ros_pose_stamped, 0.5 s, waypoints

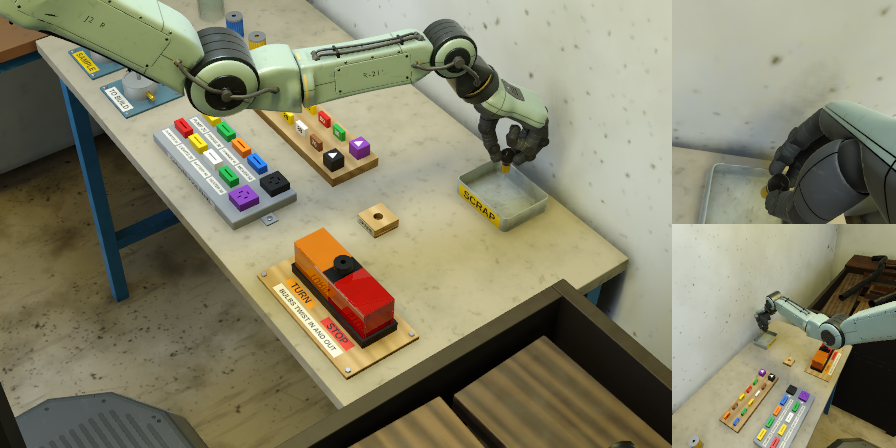R 787 -283 110, 0 0 -100, 86 -51 0, 15, tips 20 38 148, 31 72 150, 8 71 150, -13 51 67. Base. Camera -208 -1099 1182, 44 56 -70, 79 -61 0
pose: {position: {x: 0.7867, y: -0.2826, z: 0.1104}, orientation: {x: 0.870, y: 0.493, z: 0.001, w: 0.001}}
gripper: {position: 0.0148}
thumb: {thumb_x: 0.0195, thumb_y: 0.0377, thumb_z: 0.1485}
index: {index_x: 0.0312, index_y: 0.0722, index_z: 0.1501}
middle: {middle_x: 0.0075, middle_y: 0.0711, middle_z: 0.1496}
ring: {ring_x: -0.0133, ring_y: 0.0514, ring_z: 0.0670}
base: {forward: 0.0000, left: 0.0000, turn_left: 0.000}

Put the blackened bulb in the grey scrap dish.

pose: {position: {x: 0.7822, y: -0.2821, z: 0.0650}, orientation: {x: 0.870, y: 0.494, z: 0.000, w: 0.000}}
gripper: {position: 0.0001}
thumb: {thumb_x: 0.0206, thumb_y: 0.0497, thumb_z: 0.1454}
index: {index_x: 0.0300, index_y: 0.0656, index_z: 0.1481}
middle: {middle_x: 0.0073, middle_y: 0.0657, middle_z: 0.1475}
ring: {ring_x: -0.0133, ring_y: 0.0505, ring_z: 0.0676}
base: {forward: -0.0001, left: 0.0000, turn_left: 0.000}
